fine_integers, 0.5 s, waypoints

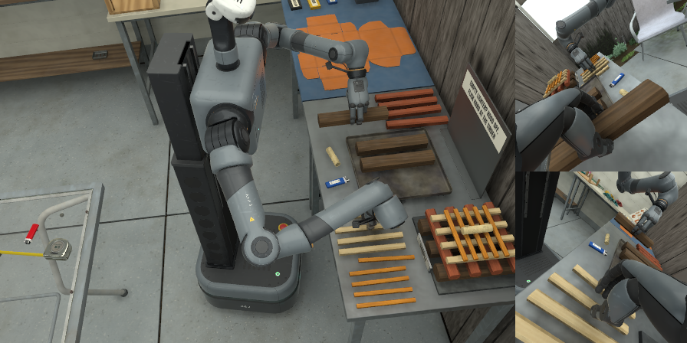R 471 -217 865, 0 0 -100, -21 98 0, 22, tips 17 27 124, 25 66 124, 6 66 125, -13 40 67. L 417 179 929, 1 0 -100, -22 97 0, 41, tips 16 -18 123, 26 -76 125, 6 -76 124, -13 -42 57. Base. Camera 349 -1026 2100, -15 61 -77, 99 14 -9
47089,-21671,86540,-3372,31226,-33,2211,1701,2748,12381,2526,6613,12444,560,6604,12492,-1311,4026,6658,41651,17875,92934,-3529,31152,-6,4075,1625,-1845,12333,2614,-7552,12466,560,-7588,12414,-1346,-4193,5695,0,0,0

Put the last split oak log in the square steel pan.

47096,-21767,86496,-3370,31234,-18,2224,1722,2719,12377,2506,6593,12509,560,6625,12499,-1310,4024,6589,54144,2152,94469,-3377,31200,-112,2605,1782,-3670,11965,2526,-6485,12276,560,-6716,12206,-1326,-4131,5744,1,0,-1
